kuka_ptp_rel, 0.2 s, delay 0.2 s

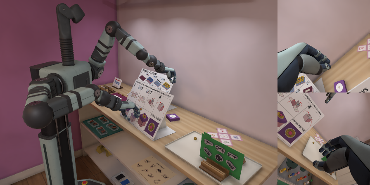R joints 93 54 94 133 42 21 -68, 444 -46 235, 21 26 -94, 61 72 34, 25, tips 13 21 104, 18 58 105, 3 58 105, -10 58 102. L joints 155 -1 2 109 34 -1 45, 574 320 329, 33 8 -94, -56 -79 -27, 0, tips 10 -35 104, 16 -46 106, 4 -45 103, -8 -34 56. Torso joints 775. Base. Camera 790 -881 690, -33 88 -34, 94 35 0

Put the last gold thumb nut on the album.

R: PTP_REL {A1 0.13, A2 -0.21, A3 0.01, A4 0.15, A5 0.20, A6 0.21, A7 0.31}
R: GRIP(25.2)
L: PTP_REL {A1 0.15, A2 0.17, A3 -0.11, A4 0.21, A5 -0.08, A6 0.16, A7 -0.07}
SET_base({forward 27.9, left -24.7, turn_left -2.74})
